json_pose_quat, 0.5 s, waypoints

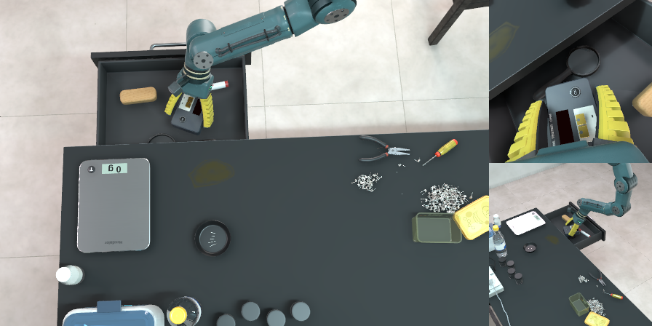R 126 -268 49, 55 -22 -81, -38 -93 0, 79. Base. Camera 555 -144 1339, -23 1 -97, 4 100 0
{"arm": {"position": [0.126, -0.268, 0.049], "rotation": [0.060, 0.933, -0.182, 0.304], "gripper": 0.079}, "base": [0.000, 0.000, 0.000]}

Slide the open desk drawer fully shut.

{"arm": {"position": [0.123, -0.268, 0.061], "rotation": [0.059, 0.934, -0.180, 0.304], "gripper": 0.092}}
